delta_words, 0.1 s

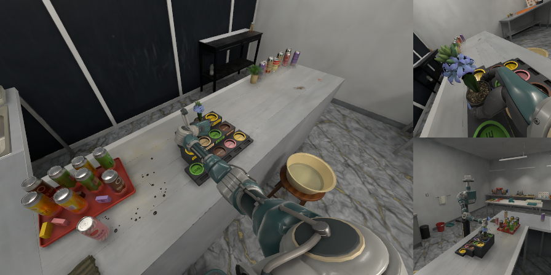R -35 586 679, -18 53 83, 98 0 21, 73, tips 16 3 124, 23 91 126, 8 90 125, -10 43 56, -22 42 51. Base. Head -28 46. Camera 718, 0 72 69, 100 0 0

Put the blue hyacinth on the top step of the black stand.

R right 1 down 2 tipaway 0 open 3t500499500i500500500m498504501r500500500l501500500 B500500500 E499500
